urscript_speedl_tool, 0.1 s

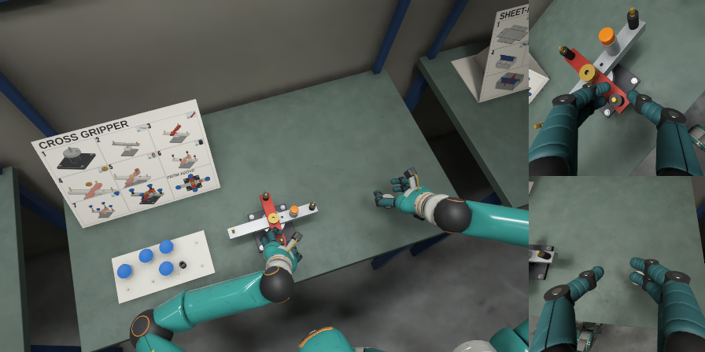R 332 938 387, -26 78 56, 91 0 42, 36, tips 0 -27 146, 12 26 146, -12 26 147. L 57 1011 271, 10 78 61, 81 30 -51, 25, tips 0 23 145, 12 -17 146, -12 -22 147. Base. Camera 1108, 1 91 41, 100 -1 0

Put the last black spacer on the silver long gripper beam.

speedl(in_tool([0.000, 0.000, 0.000, 0.00, 0.00, 0.00]), a=5) # right
rq_move(181) # right
set_thumb([0.000, 0.000, 0.000]) # right
set_index([0.000, 0.000, 0.000]) # right
set_middle([0.000, 0.000, 0.000]) # right
speedl(in_tool([0.000, 0.000, 0.000, 0.00, 0.00, 0.00]), a=5) # left
rq_move(205) # left
set_thumb([0.000, -0.009, -0.001]) # left
set_index([0.000, -0.012, 0.002]) # left
set_middle([0.000, 0.000, 0.000]) # left
set_base([0.000, 0.000, 0.00])
